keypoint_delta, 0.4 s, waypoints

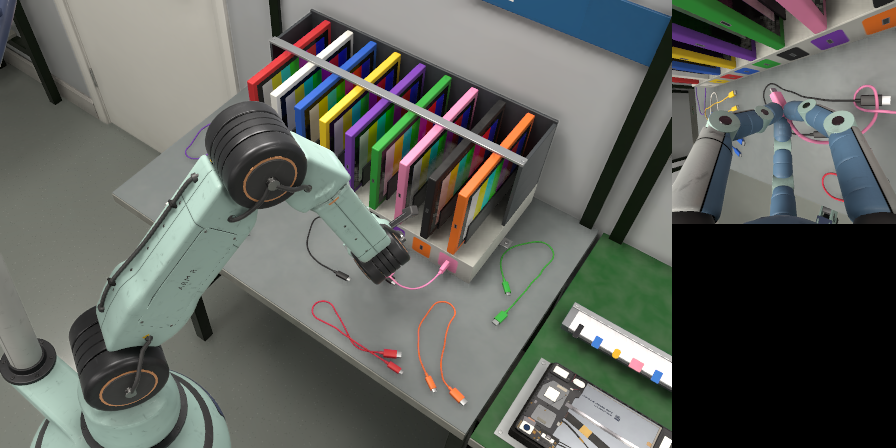R 49 1067 817, -7 69 72, 10 73 -68, 3, tips 0 -10 146, 9 3 146, -8 3 147. Base. Camera 1205, -1 79 62, 100 1 0

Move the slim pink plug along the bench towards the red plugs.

R492481510554501496545495502t500504498i492498496m508497496 B500500500
